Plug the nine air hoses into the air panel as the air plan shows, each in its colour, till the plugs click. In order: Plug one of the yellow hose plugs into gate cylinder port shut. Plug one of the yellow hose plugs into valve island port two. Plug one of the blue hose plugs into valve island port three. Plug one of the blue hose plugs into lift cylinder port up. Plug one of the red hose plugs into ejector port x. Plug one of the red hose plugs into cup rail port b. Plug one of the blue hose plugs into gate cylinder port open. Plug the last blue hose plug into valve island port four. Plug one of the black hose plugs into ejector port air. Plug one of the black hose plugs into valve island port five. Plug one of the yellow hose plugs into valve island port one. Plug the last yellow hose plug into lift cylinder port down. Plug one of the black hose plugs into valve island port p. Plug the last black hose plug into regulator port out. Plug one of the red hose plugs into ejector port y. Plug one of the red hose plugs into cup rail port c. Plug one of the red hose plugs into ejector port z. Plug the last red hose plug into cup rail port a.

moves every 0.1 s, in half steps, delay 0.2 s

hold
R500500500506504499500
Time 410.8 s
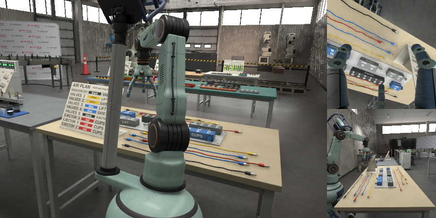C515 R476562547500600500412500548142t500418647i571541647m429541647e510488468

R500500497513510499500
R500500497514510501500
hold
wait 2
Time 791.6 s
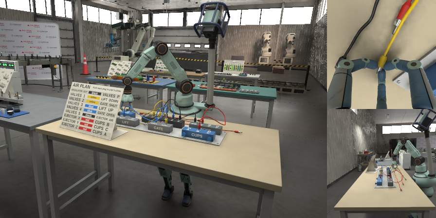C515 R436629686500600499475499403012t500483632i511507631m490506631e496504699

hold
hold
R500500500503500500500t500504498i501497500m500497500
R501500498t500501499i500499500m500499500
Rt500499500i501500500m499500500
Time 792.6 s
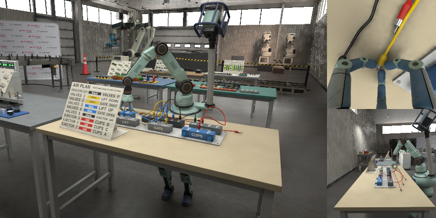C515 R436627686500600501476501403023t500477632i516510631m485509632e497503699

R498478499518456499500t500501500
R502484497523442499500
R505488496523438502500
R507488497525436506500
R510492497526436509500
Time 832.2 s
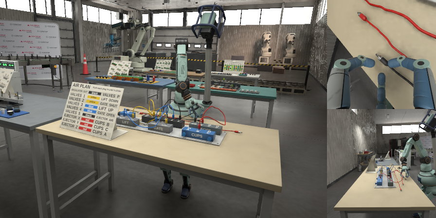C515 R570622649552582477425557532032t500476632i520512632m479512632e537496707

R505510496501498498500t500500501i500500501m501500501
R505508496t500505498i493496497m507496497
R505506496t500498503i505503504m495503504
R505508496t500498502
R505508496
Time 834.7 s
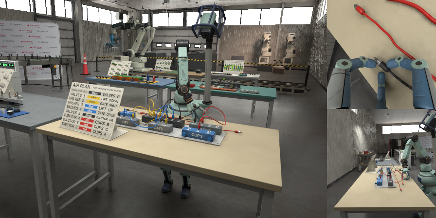C515 R574628650553582478425557532027t500479633i518511632m481511633e538499702

hold
R498500499
R497498498
R498498496
R496498495
R496500495
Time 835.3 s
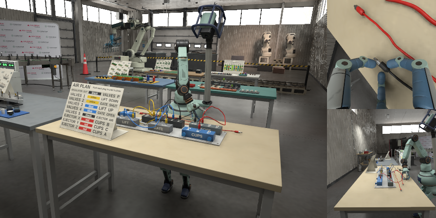C515 R573628649553582478425558532027t500479633i519511632m481511633e538499702

R497502498
R498502499
hold
hold
R500502500t500506500i496498500m504498500
hold
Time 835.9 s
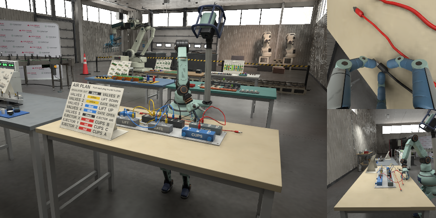C515 R573628649553582478425558532027t500479633i519511632m481511633e538500702

R502502501i496498500m504497500
Rt500504500i496498500m504497500
Rt500504500i496498500m504497500
Rt500499500i496498500m505498500
Rt500500499i499499499m502500499
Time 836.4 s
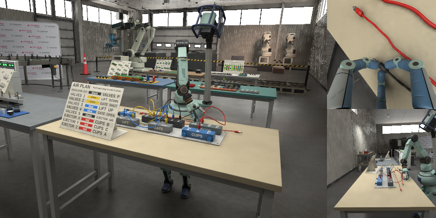C515 R573628649553582478425558532014t500486633i513508633m487507633e538500702

Rt500502498i496498497m504498497
Rt500503498i495498496m505498496
Rt500504498i494497496m507497495
Rt500505498i493497496
R500498500i492496495m508496494
R496486502
R490472503i492497495
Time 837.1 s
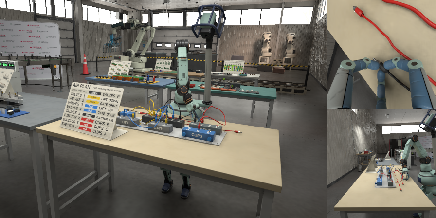C515 R573628649553582478425558532013t500486632i513507632m487507633e538500702

R485452507t500501499m509497494
R481436509
R475418511t500501500i491498495
R472402512
R471394513500500503500i491499495
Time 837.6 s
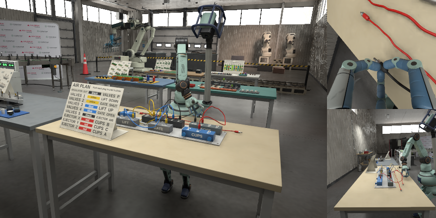C515 R569616650553582478425558532010t500489630i513505632m487506633e538492716

R469394512503502507500m509498495
R463394510507506515500
R457396508512510521500
R444404502516512529500t500500501m510498494
R430418494518514533500
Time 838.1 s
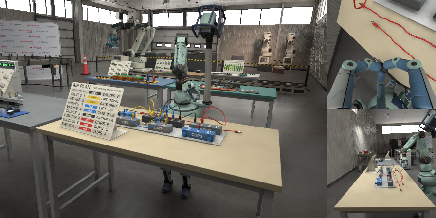C515 R560588654546586478422551536010t500490630i513506632m487506633e540485741

R415436488521516535500i490499494
R402456481523518539500
R400476474526518539500t500499501
R396490469526518539500
R395498468529520538500
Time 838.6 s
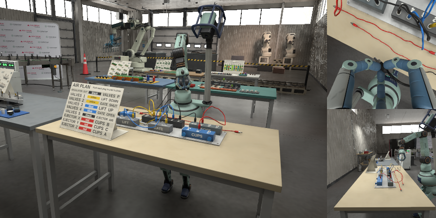C515 R537571652514599491418517554010t500489631i513506632m487506633e540485738

R395502471529520538500
R392502469532518538500
R395504468531518535500
R395514468531518532500i490499494m510499493
R396526469532516531500
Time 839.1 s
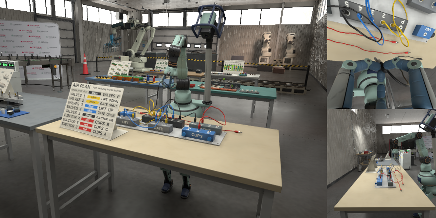C515 R507569644482597519430474567011t500489631i513506632m487506633e535493714

R406546474532516528500
R419570476528514526500
R441592482523510519500t500499501
R464602489517508515500
R484598495510504510500
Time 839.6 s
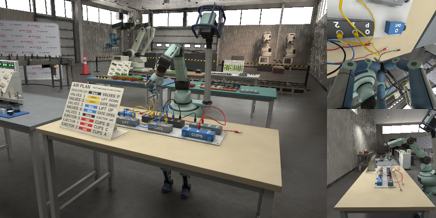C515 R482581638465581547451441564011t500489631i513507632m487506633e526513689

R494586498
R500564500i491499494
R500546500t500504498i492496495m509496495
R501524498
hold
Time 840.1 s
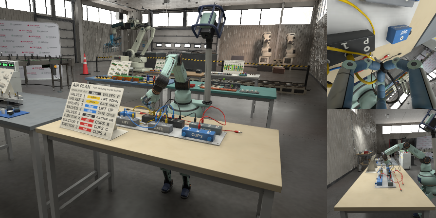C515 R478603638462575554456434561012t500488632i513507632m486506633e524523681

Rm510496494
hold
Rt500502499
hold
hold
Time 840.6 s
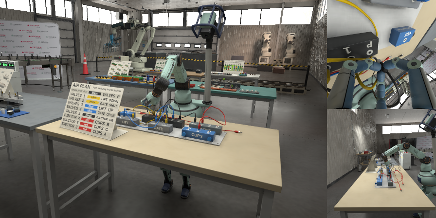C515 R478605637462576553456434561010t500490630i513506633m487506633e524523681

R502506497501500498500
R505510494
R506512492501500498500
R506512492501500498500
R506512492501500498500
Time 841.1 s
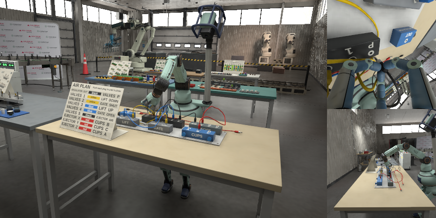C515 R479606637462576554455435561010t500490630i513506633m487506633e524524680

R506512492
R504508495
hold
hold
hold
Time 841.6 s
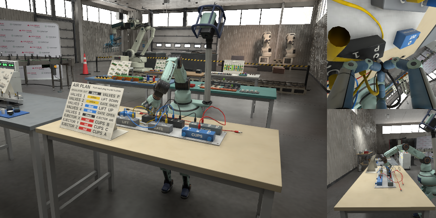C515 R480609635463576554455435560009t500490630i513506633m487506633e524527678

R500500500501500498500
R499502502506500499500
R496504505512500501500
R494504505514500501500
R495504506514498498500
R495504506514498498500
